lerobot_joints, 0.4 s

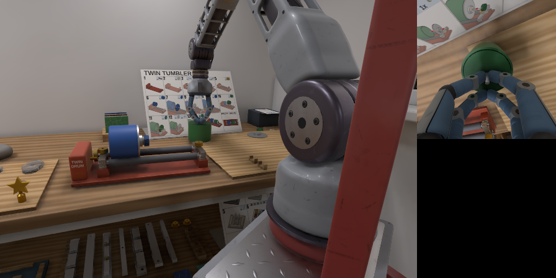R joints 29 37 88 3 61 109, 808 -279 93, -8 9 -99, -76 -65 0, 0, tips 18 -7 145, 18 10 145, -18 6 146, -18 -5 145. Torso joints 382. Base. Camera 205 420 290, 60 -75 -28, -78 -63 3
{"j1.pos": 29.4, "j2.pos": 36.9, "j3.pos": 88.5, "j4.pos": 2.8, "j5.pos": 61.3, "j6.pos": 108.8, "grip.pos": 0, "thumb_x.pos": 17.9, "thumb_y.pos": -6.7, "thumb_z.pos": 144.7, "index_x.pos": 18.4, "index_y.pos": 9.6, "index_z.pos": 144.9, "middle_x.pos": -18.4, "middle_y.pos": 6.1, "middle_z.pos": 145.7, "ring_x.pos": -18.4, "ring_y.pos": -5.1, "ring_z.pos": 145.4, "t1.pos": 382.2, "forward.pos": 0.0, "left.pos": 0.0, "turn_left.pos": 0.0}

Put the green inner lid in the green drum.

{"j1.pos": 29.6, "j2.pos": 37.4, "j3.pos": 87.4, "j4.pos": 3.0, "j5.pos": 63.5, "j6.pos": 108.7, "grip.pos": 0, "thumb_x.pos": 18.4, "thumb_y.pos": 1.4, "thumb_z.pos": 142.0, "index_x.pos": 18.4, "index_y.pos": -4.7, "index_z.pos": 140.0, "middle_x.pos": -18.4, "middle_y.pos": -4.7, "middle_z.pos": 140.4, "ring_x.pos": -18.4, "ring_y.pos": 6.3, "ring_z.pos": 139.6, "t1.pos": 381.9, "forward.pos": 0.0, "left.pos": -0.1, "turn_left.pos": 0.0}
